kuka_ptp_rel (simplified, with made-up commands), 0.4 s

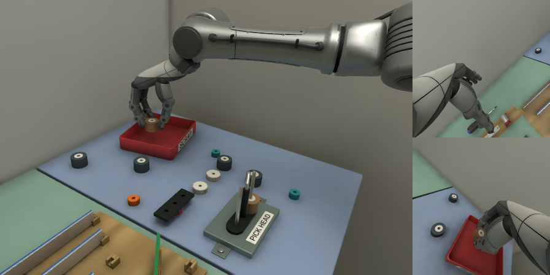R joints 45 39 -40 67 55 -50 3, 802 -316 913, 2 1 -100, 93 38 2, 25, tips 15 30 134, 25 70 135, 6 71 136, -11 66 131. L joints 42 38 -34 119 31 -100 55, 649 184 1101, 0 0 -100, -100 0 0, 104, tips 9 10 133, 25 -112 135, 6 -113 135, -11 -113 131. Torso joints 842. Base. Camera 302 77 1220, 58 -67 -48, -74 -67 5

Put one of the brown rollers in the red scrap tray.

R: PTP_REL {A1 -0.10, A2 -0.94, A3 -0.25, A4 -1.89, A5 0.08, A6 1.26, A7 -1.03}
R: GRIP(9.7)
